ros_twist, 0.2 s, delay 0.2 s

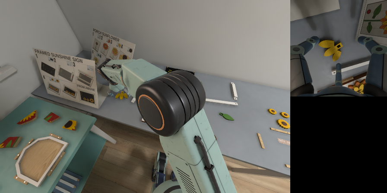R 392 522 39, 25 9 -96, 73 -67 12, 109, tips 0 -63 147, 54 31 147, -54 31 147. Base. Camera 58 233 574, 53 18 -83, 32 -95 0

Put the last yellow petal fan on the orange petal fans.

twist: {linear: {x: 0.002, y: -0.001, z: -0.024}, angular: {x: 0.00, y: 0.00, z: 0.00}}
gripper: {position: 0.110}
thumb: {thumb_x: 0.000, thumb_y: 0.000, thumb_z: 0.000}
index: {index_x: 0.000, index_y: 0.000, index_z: 0.000}
middle: {middle_x: 0.000, middle_y: 0.000, middle_z: 0.000}
cmd_vel: {linear: {x: 0.000, y: 0.000}, angular: {z: 0.00}}
